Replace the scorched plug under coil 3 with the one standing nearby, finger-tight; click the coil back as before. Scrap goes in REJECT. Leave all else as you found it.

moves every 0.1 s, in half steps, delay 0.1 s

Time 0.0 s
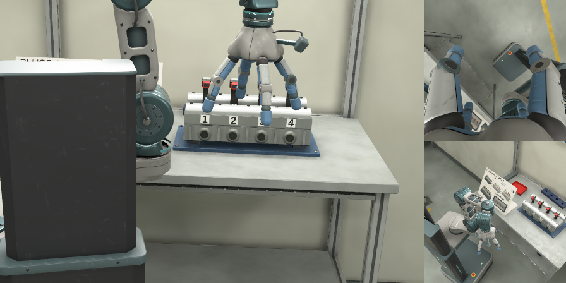C520 R524590557500600500402500478160t500407658i593500658m500593658r407500658e461534566

hold
E510503
E535512
E568523
E596533
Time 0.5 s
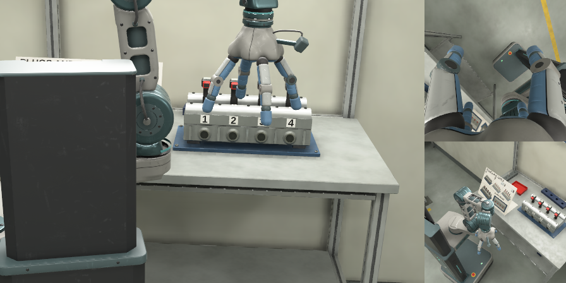C520 R524590557500600500402500478160t500407658i593500658m500593658r407500658e461534566

E608537
E601534
E576525
hold
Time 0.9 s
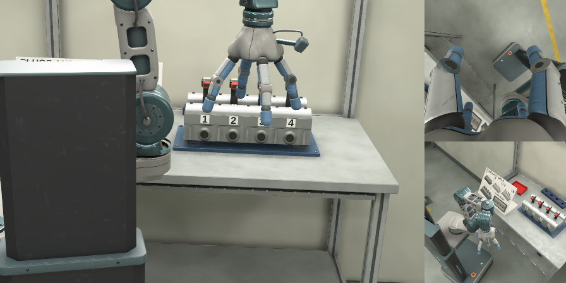C520 R524590557500600500402500478160t500407658i593500658m500593658r407500658e461534566

hold
hold
hold
hold
hold
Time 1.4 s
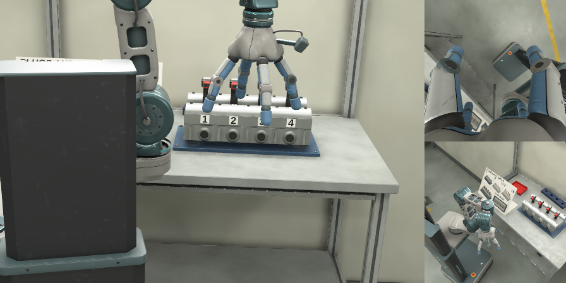C520 R524590557500600500402500478160t500407658i593500658m500593658r407500658e461534566

hold
B501500496
B505500484
B511500467
R500500500 B516499451
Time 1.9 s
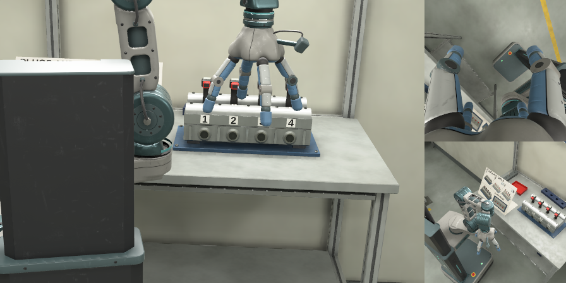C520 R524590556500600500402500481160t500407658i593500658m500593658r407500658e461534567

B519499441
B521499437
B520499440
B518499448
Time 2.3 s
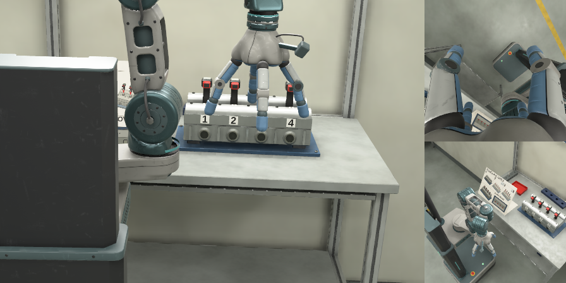C520 R525590548500600500400500499160t500407658i593500658m500593658r407500658e466534569

B513499461
B507500478
R500500500 B506500494
B514500502
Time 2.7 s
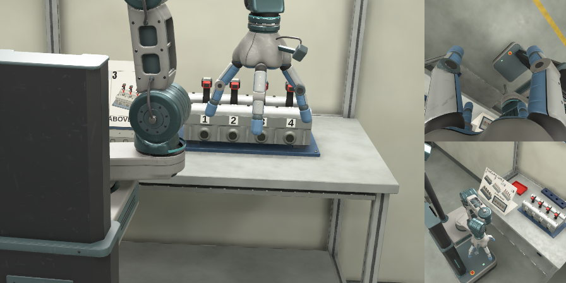C520 R526590543500600500400500510160t500407658i593500658m500593658r407500658e469534571

B527500502
B540500501
B550500500
B554500500
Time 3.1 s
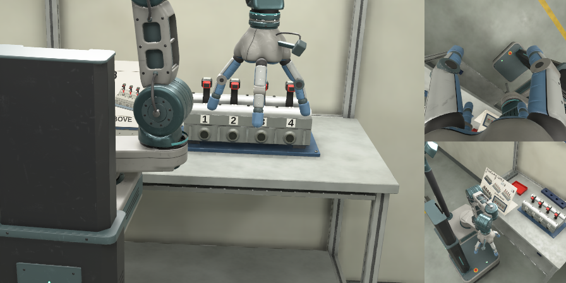C520 R527590557500600500400500509160t500407658i593500658m500593658r407500658e470534582

B553500500
B548500500
B538500500
B524500500
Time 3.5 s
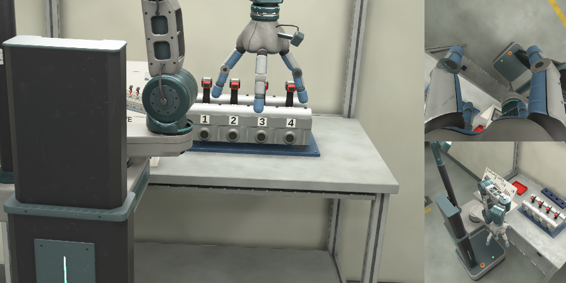C520 R529590580500600500400500509160t500407658i593500658m500593658r407500658e472534606

hold
hold
hold
hold
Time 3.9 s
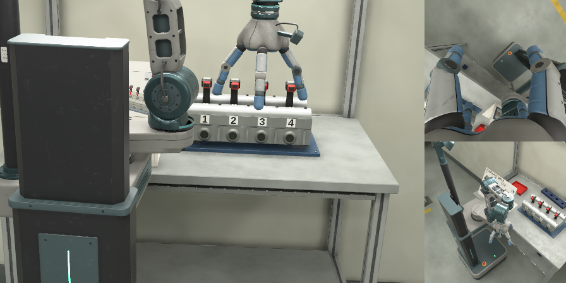C520 R529590583500600500400500509160t500407658i593500658m500593658r407500658e472534612

hold
hold
R501500515500488500500t500507500i493500500m500493500r507500500
R505500534500476500500t500512500i488500500m500488500r512500500
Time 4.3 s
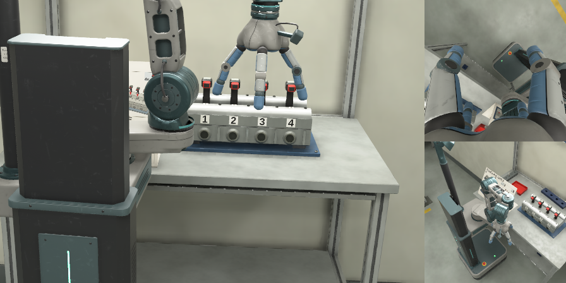C520 R529590584500600500400500508160t500407658i593500658m500593658r407500658e472534612

R507500552500464500500t500511500i489500500m500489500r511500500
R508502563500456500500t500511499i489500499m500490499r511500499
R510502573500448500500t500511500i489500500m500489500r511500500
R510500579500444500500t500511500i489500500m500489500r511500500
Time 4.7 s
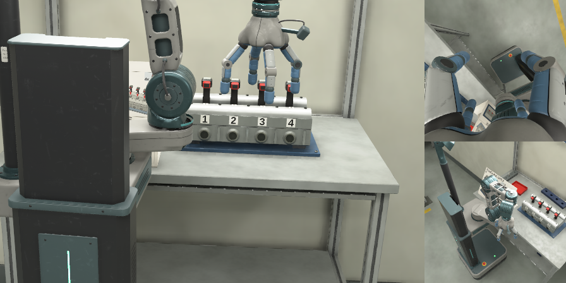C520 R531590596500600500402500479137t500422658i579500658m500579658r421500658e470534614

R509500583500440500500t500512500i488500500m500489500r511500500
R510498585502438499500t500511500i489500500m500489500r511500500
R510498585502438499500t500511500i489500500m500489500r511500500e490502495
R511498583502440499500t500512500i489500500m500489500r511500500e493502485
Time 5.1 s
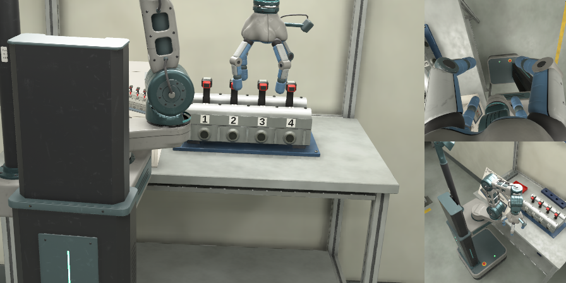C520 R533591614500600499421499438110t500437658i565500658m500566658r434500658e467534617

R511498585502440499500t500512500i489500500m500489500r511500500e497500484
R510496585502438499500t500512500i488500500m500489500r512500500e502500480
R510494585502438499500t500511500i488500500m500488500r512500500e507498483
R509492583502438499500t500505500i489500500m500488500r512500500e511496496
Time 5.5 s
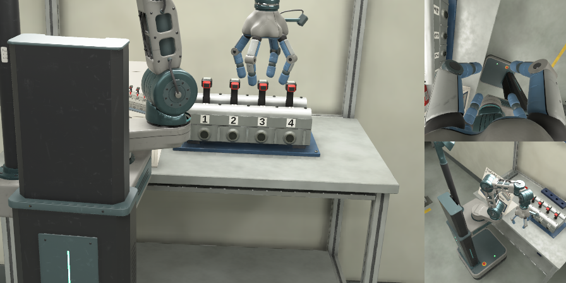C520 R535592633500600499457499410082t500452658i552500658m500553658r448500658e467534615

R509490583502438499500t500504500i494500500m500494500r506500500e519496513
R509488583502438499500t500501500i499500500m500499500r501500500e526498521
R510490585502438499500t500506498i493500498m500494498r506500498e534498525
R511492585502440499500t500501500i498500500m500497500r502500500
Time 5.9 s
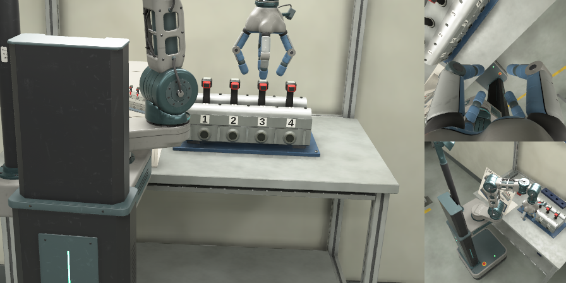C520 R536592651500600499503499400070t500457658i545500658m500546658r455500658e472533617

R511494585502440499500m500498500
R511498585502438499500
R513500584502438499500
R514502586502438499500
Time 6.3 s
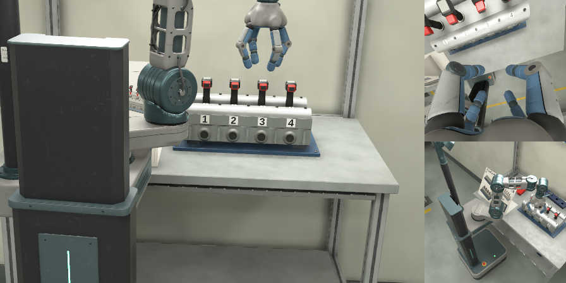C520 R538591669500600500547500412066t500458658i543500658m500543658r457500658e480533625

R514504586502438499500
R511508585502440499500
R511512583502440499500
R511514583502440499500e537522553
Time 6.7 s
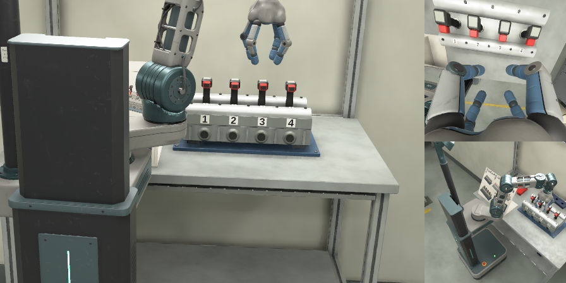C520 R540592688500600499582500442066t500458658i543500658m500543658r457500658e489536636

R510518581502442499500
R508522575502446499500
R508526567502452499500
R508530554500462500500
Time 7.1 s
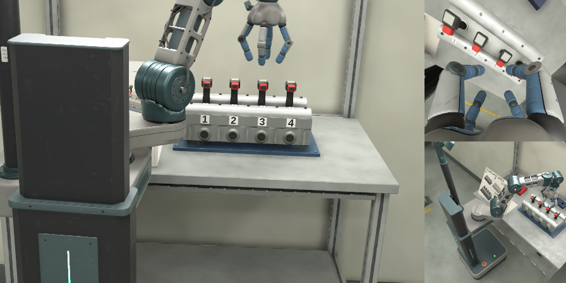C520 R542596705500600500598500481066t500458658i543500658m500543658r457500658e496541649

R507528534500476500500
R504526518502486499500e518514503
R500514506e512508492
R500506500e504500492
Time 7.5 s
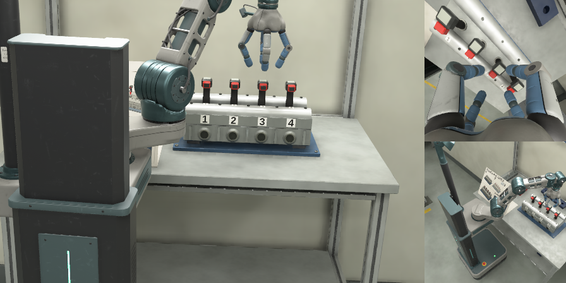C520 R543602712500600499600500498066t500458658i543500658m500543658r457500658e500546655

hold
hold
R501516504e509512495
R503532508e520526491
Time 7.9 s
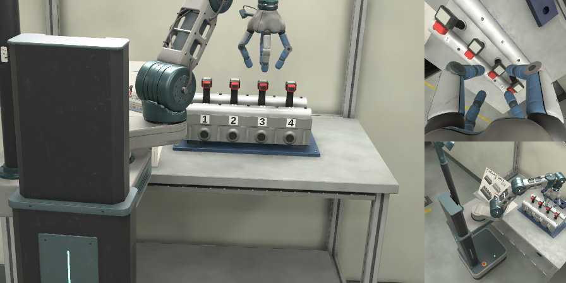C520 R543602712500600500600500498066t500458658i543500658m500543658r457500658e500546654

R502540506e522528491
R501544504e511516494
R499546503e499502498
R499546503e497498499
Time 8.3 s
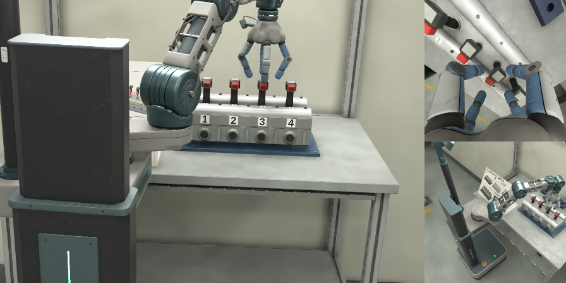C520 R543611713500600500600500498066t500458658i543500658m500543658r457500658e504551653

R500536500
R499524498
R499512498
hold
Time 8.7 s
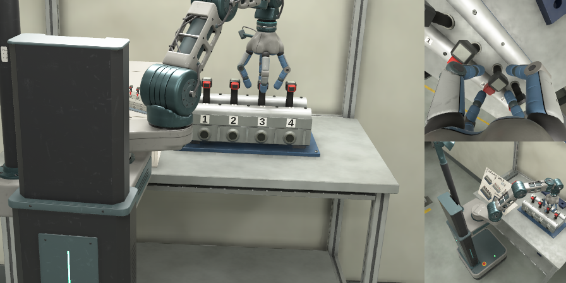C520 R543618713500600500600500498066t500458658i543500658m500543658r457500658e504551653

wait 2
Rt500505500i494500500m500495500r506500500
hold
Rt500506500i494500500m500495500r506500500
Rt500506500i494500500m500495500r506500500
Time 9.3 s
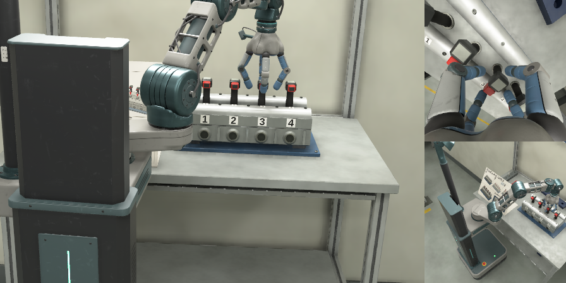C520 R543618713500600500600500498059t500461658i539500658m500540658r461500658e504551653

Rt500506500i494500500m500495500r506500500
Rt500506500i494500500m500495500r503500500
Rt500506500i499500500m500495500r501500499
Rt500506500i499500499m500495500
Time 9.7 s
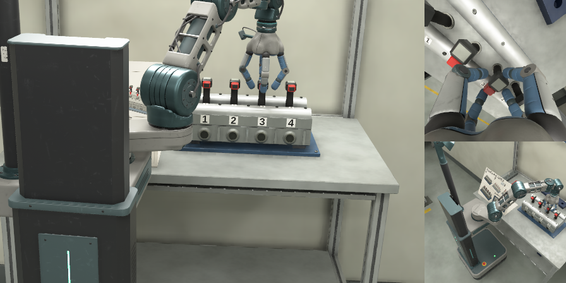C520 R543618713500600500600500498046t500468658i534500658m500534658r465500658e504551652

Rt500506500m500495500r501500499
Rt500506500m500495500
Rt500506500m500495500
Rt500501500m500495500
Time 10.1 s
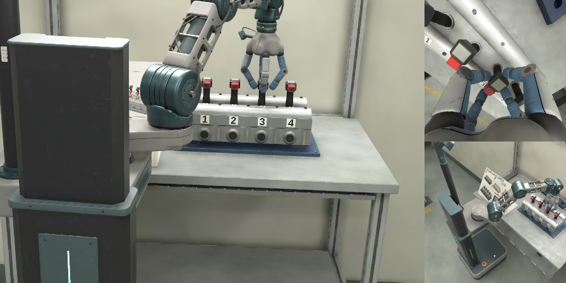C520 R543618713500600500600500498033t500476658i534500658m500528658r464500658e504551653

Rm500495500
Rt500503499m500499500
Rt500515493i481500492m500483491r520500492
Rt500526485i464500481m500467479r537500481
Rt500533479i454500471m500456468r547500471
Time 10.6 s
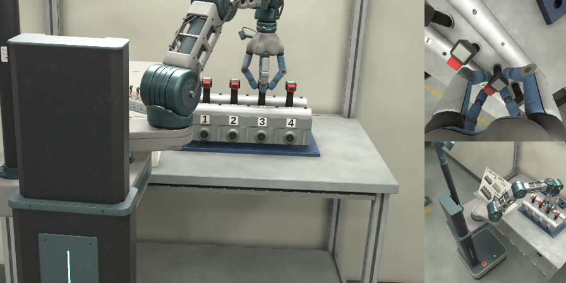C520 R543619713500600500600500498027t500478658i533500657m500524658r465500657e504551653

Rt500531480
R501496502
R500494500
R500492500
